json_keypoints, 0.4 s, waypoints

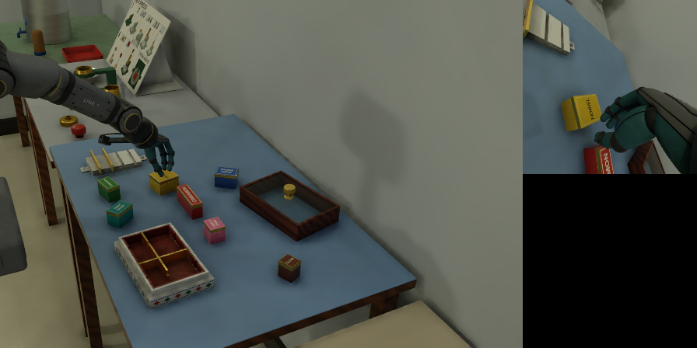R 517 36 77, 16 -12 -98, 74 67 4, 15, tips 12 26 104, 20 53 105, 5 53 105. Base. Camera 153 -1139 771, 41 76 -50, 89 -46 3
{"arm": {"points": [498.7, 49.5, 195.1, 504.6, 24.1, 76.7, 530.3, 47.3, 78.0], "thumb": [12.3, 25.7, 104.3], "index": [19.7, 53.0, 104.9], "middle": [5.1, 52.9, 105.4]}, "base": [0.0, 0.0, 0.000]}

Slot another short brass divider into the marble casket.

{"arm": {"points": [484.1, 192.7, 199.7, 485.0, 166.5, 81.4, 516.7, 180.2, 83.7], "thumb": [12.6, 26.4, 104.6], "index": [19.7, 52.8, 105.0], "middle": [5.1, 52.7, 105.3]}, "base": [0.0, 0.2, 0.000]}
